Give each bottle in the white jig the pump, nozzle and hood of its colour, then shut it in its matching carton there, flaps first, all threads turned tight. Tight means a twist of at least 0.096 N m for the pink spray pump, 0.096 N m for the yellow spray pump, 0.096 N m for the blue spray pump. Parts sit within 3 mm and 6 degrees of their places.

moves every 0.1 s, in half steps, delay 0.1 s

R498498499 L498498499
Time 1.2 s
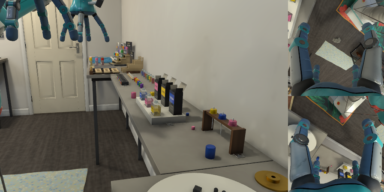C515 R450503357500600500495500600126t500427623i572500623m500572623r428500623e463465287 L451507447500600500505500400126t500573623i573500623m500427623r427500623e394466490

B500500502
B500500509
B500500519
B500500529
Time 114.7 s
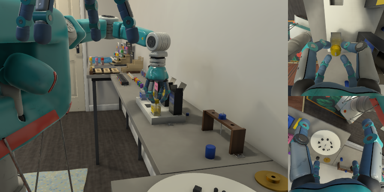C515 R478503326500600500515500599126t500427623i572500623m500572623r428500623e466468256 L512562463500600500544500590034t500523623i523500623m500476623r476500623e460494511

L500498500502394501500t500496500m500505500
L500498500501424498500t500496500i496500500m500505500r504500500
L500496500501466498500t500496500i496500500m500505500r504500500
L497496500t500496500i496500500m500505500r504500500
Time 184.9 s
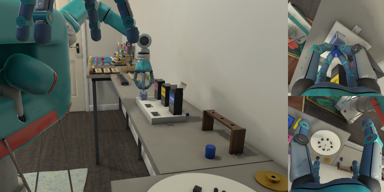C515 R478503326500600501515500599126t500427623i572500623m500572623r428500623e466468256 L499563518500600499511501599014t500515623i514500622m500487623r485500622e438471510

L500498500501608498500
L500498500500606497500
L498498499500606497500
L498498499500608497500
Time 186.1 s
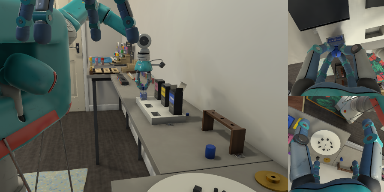C515 R478503326500600501515500599126t500427623i572500623m500572623r428500623e466468256 L499563518500600500562500422014t500515623i514500622m500487623r485500622e437472511

L498498499500606497500i478502486r522502486
L498498499500608500500i478502486r522502487
L500498500500608500500i478502486r522502487
L500498500498606499500i478502487r522502487
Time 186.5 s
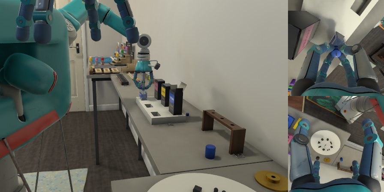C515 R478503326500600501515500599126t500427623i572500623m500572623r428500623e466468256 L499563518500600500488500401015t500515623i514500622m500487623r485500622e437472511

L497498500498608499500i478502487r522502487
L497498500500608497500t500487493i483502491m500517491r517502491
L498498499500608497500t500495498i494501497m500506497r506501497
L498498499500600500500t500501500i501500500m500499500r499500500
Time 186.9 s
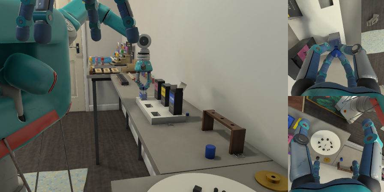C515 R478503326500600501515500599126t500427623i572500623m500572623r428500623e466468256 L499563518501600500421500439015t500515623i514500623m500487623r485500622e437472511

L497498500500562500500t500502500i502500500m500498500r498500500
L499498502500524500500t500503500i503500500m500498500r497500500
Lt500504500i504500500m500497500r496500500
Lt500506500i507500500m500492500r494500500
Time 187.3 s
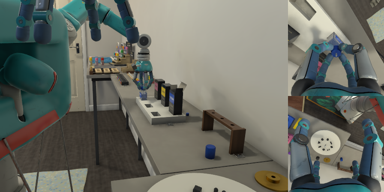C515 R478503326500600501515500599126t500427623i572500623m500572623r428500623e466468256 L499563518500600500404500473021t500518623i517500623m500483623r482500623e437473511

Lr496500500
Lr497500500
Lm500498500
L498498499500486500500
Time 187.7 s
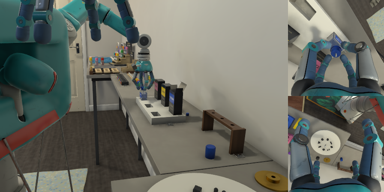C515 R478503326500600501515500599126t500427623i572500623m500572623r428500623e466468256 L499563518500600500404500472034t500523623i523500623m500476623r477500623e437473511

L498498499500448500500
L499498502500412500500
L499498502499396502500e499506502
L500498500499392502500
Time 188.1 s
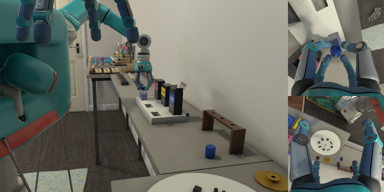C515 R478503326500600501515500599126t500427623i572500623m500572623r428500623e466468256 L499563518500600500425500434034t500523623i524500623m500476623r477500623e437472511

L498498499499392502500
L497498500500394503500
L498496499500394503500
L500498500500392500500
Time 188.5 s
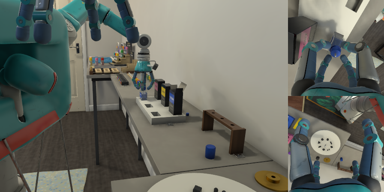C515 R478503326500600501515499599126t500427623i572500623m500572623r428500623e466468256 L499563518500600500494500400034t500523623i524500623m500476623r477500623e437473511

L499498502500392500500
L499496502499392502500
L497498500500394503500
L500498500500394503500
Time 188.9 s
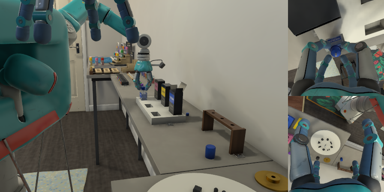C515 R478503326500600501515500599126t500427623i572500623m500572623r428500623e466468256 L499563518500600499567500426034t500523623i524500623m500476623r477500623e437472511

L498498499499394502500
L500496500500392500500
L497498500502392501500
L498498499500392503500e498504503
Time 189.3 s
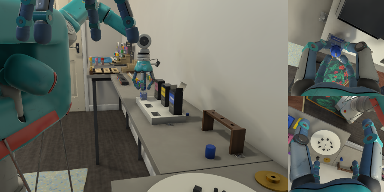C515 R478503326500600501515500599126t500427623i572500623m500572623r428500623e466468256 L499563518500600500600500495034t500523623i524500623m500476623r477500623e437472510

L500498500499394502500
L500498500500394500500
L497498500500392503500
L500496500500392503500
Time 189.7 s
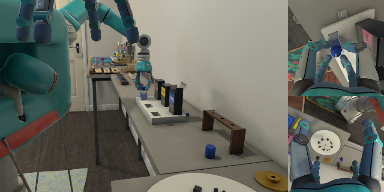C515 R478503326500600500515500599126t500427623i572500623m500572623r428500623e466468256 L499563518500600500574500567034t500523623i524500623m500476623r477500623e437472511

L500498500499394502500
L499498502500394500500
L499498502500392500500
L498498499499392502500
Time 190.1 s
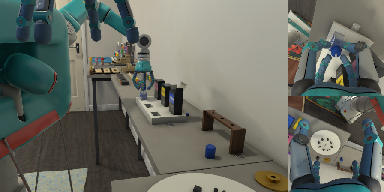C515 R478503326500600500515500599126t500427623i572500623m500572623r428500623e466468256 L499563518500600500504500600034t500523623i524500623m500476623r477500623e437471510

L498498499499392502500
L500496500500394503500t500494500i495500500m500506500r504500500
L500496500500394503500
L499498502499406502500t500494499i495500500m500506499r504500500
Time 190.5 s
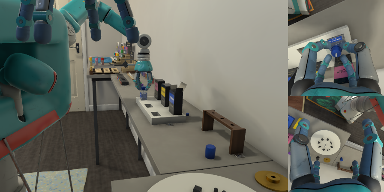C515 R478503326500600501515500599126t500427623i572500623m500572623r428500623e466468256 L499563518500600500432500573029t500520623i522500623m500478624r478500623e438471510

L499498502500446500500t500494500i495500500m500506500r504500501
L497498500500482500500t500495500i495500500m500506500r504500500
L498498499t500501500i495500500m500503500r505500500
L498498499500512500500t500501499i494500500m500500499r506500500e495506504
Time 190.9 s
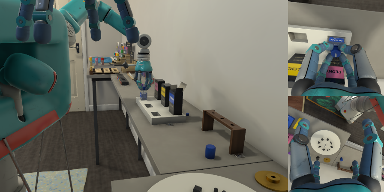C515 R478503326500600501515500599126t500427623i572500623m500572623r428500623e466468256 L499563518500600500411500546019t500516624i517500624m500483624r482500623e438470510

L500498500500552500500t500496499i497500499m500505498r502500499
L500498500501590498500t500489496i488500493m500515493r512500494
L497500500500606497500t500483492i479500487m500523488r520500488
L500498500500606497500t500482489i476500484m500526484r524500485
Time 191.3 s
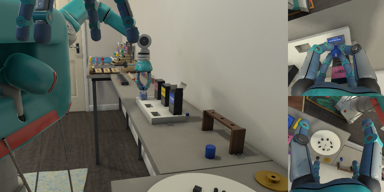C515 R478503326500600501515500599126t500427623i572500623m500572623r428500623e466468256 L499563518500600500440500580017t500515624i515500623m500485623r484500623e438471510

L500498500501606498500i477500485
L500498500501608498500r522500486
L498498499501608498500i478500486m500524485
L498498499501608498500
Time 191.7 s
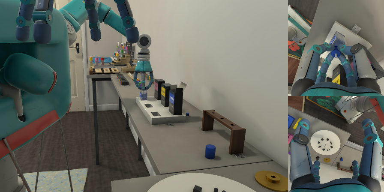C515 R478503326500600501515500599126t500427623i572500623m500572623r428500623e466468256 L499563518500600500514500599015t500514623i514500622m500486623r485500623e438471510

L498498499498608499500t500485492i482500490m500520489r518500490
L500498500498606499500t500487494i485500492m500518491r516500492
L500498500501606498500t500487493m500518490
L498498499501608498500
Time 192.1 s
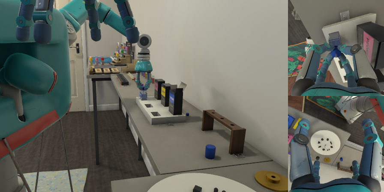C515 R478503326500600501515500599126t500427623i572500623m500572623r428500623e466468256 L499563518500600500580500560016t500514623i514500623m500485623r485500623e438472510

L498498499500608497500r516500491
L497500500500606497500
L497500500500606497500
L498498499501608498500m500519490
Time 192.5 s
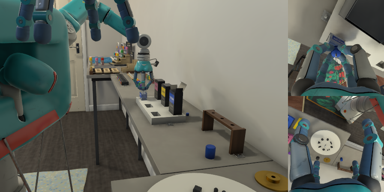C515 R478503326500600501515500599126t500427623i572500623m500572623r428500623e466468256 L499563518500600500599500485016t500514623i514500623m500485623r485500623e437472510

L500498500501608498500t500484491i482500490m500521488r519500489e498508503
L500498500500608500500m500522487
L500498500498608499500
L498498499500608497500
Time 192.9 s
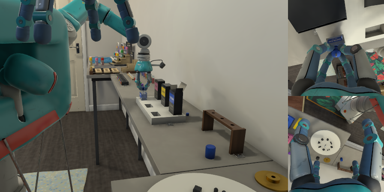C515 R478503326500600501515500599126t500427623i572500623m500572623r428500623e466468256 L499563518500600500559500419015t500514623i514500623m500485623r485500623e437473511

L497498500500606497500i483500491m500521488r518500490
L497498500500606500500t500486492i486500492m500518490r516500491
L500498500500608500500
L500500500500608497500i486500493
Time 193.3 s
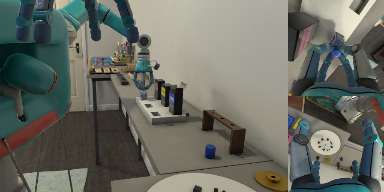C515 R478503326500600501515499599126t500427623i572500623m500572623r428500623e466468256 L499563518500600500484500401015t500514623i514500623m500486623r485500623e437473511

L497498500500606497500
L497498500501606498500t500490495i490500495m500512494r510500495
L498498499500608500500t500498499i497500499m500503499r502500499
L498498499500596500500t500501500i501500500m500499500r499500500
